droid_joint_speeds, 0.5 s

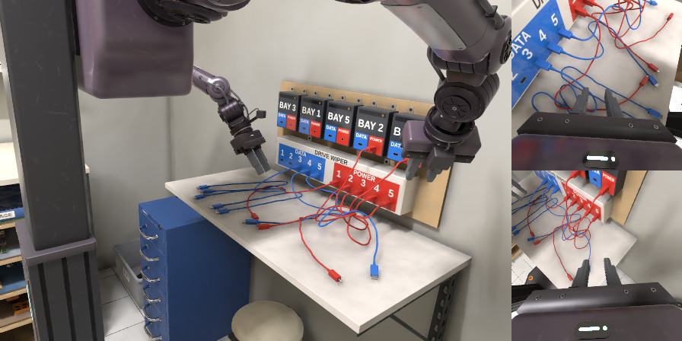R joints 79 98 -94 109 -43 18 59, 453 -393 241, 44 43 -79, 71 -71 0, 27. L joints 60 55 -93 97 -32 3 53, 487 122 95, 22 -58 -78, -94 -35 0, 30. Torso joints 859. Base. Camera -198 -737 453, 58 75 -31, 80 -59 5

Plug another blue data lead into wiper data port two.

[0.00, 0.00, 0.00, 0.00, 0.01, 0.00, 0.00, 0.76, 0.28, -0.25, -0.31, -0.36, -0.43, 0.66, -0.93, 0.73, 0.002, 0.000, 0.000, 0.000]
